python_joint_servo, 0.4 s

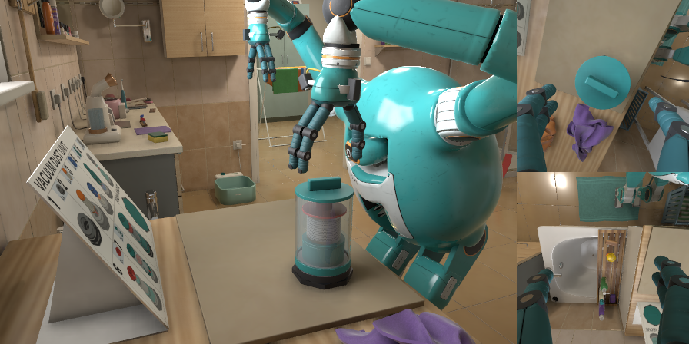R joints 37 134 23 108 -37 104 129, 319 -302 336, 0 0 -100, 0 100 0, 126, tips 0 -75 146, 12 74 147, -12 74 147. L joints 126 90 -72 108 -65 100 -118, 449 283 239, 6 -6 -100, -98 -21 -5, 121, tips 0 70 145, 12 -68 147, -12 -68 147. Torso joints 402. Base. Camera 814 835 417, -37 -88 -30, -92 40 -3
right.servo_j([0.649, 2.346, 0.393, 1.878, -0.644, 1.807, 2.260])
right.gripper.move(0.126)
right.move_thumb(0.000, -0.075, 0.146)
right.move_index(0.012, 0.074, 0.147)
right.move_middle(-0.012, 0.074, 0.147)
left.servo_j([2.197, 1.577, -1.261, 1.890, -1.140, 1.751, -2.064])
left.gripper.move(0.121)
left.move_thumb(0.000, 0.070, 0.145)
left.move_index(0.012, -0.068, 0.147)
left.move_middle(-0.012, -0.068, 0.147)
torso.move(0.402)
base.move(0.000, 0.000, 0.000)

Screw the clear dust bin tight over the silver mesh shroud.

right.servo_j([0.647, 2.345, 0.393, 1.877, -0.645, 1.806, 2.258])
left.servo_j([2.207, 1.754, -1.187, 1.943, -1.071, 1.714, -2.140])
left.move_index(0.012, -0.067, 0.147)
